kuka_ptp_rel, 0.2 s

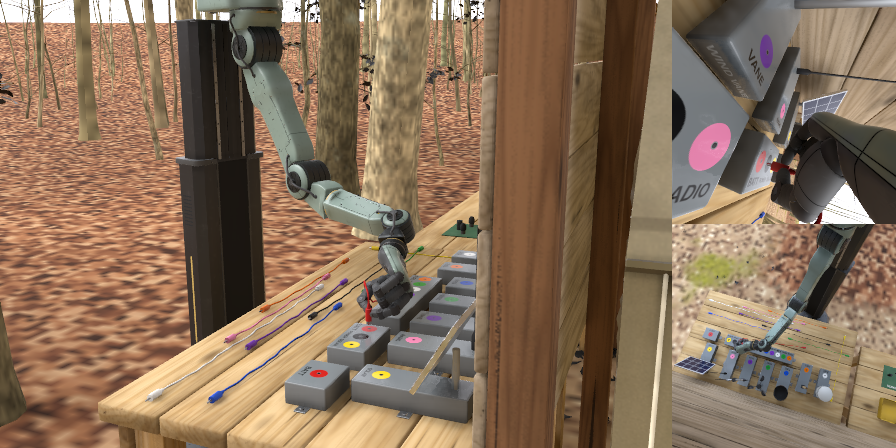R joints 3 25 58 -63 -57 10, 704 -233 83, -17 -83 -53, 98 -18 -3, 1, tips 22 41 129, 24 67 131, 8 54 75, -14 52 67. Torso joints 738. Base. Camera 1702 -1325 625, -69 69 -23, 71 70 -2

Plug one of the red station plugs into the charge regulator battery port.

PTP_REL {A1 0.04, A2 -0.85, A3 0.76, A4 -0.32, A5 0.82, A6 1.50}
GRIP(0.0)
SET_middle({middle_x 0.0, middle_y -0.2, middle_z 1.2})
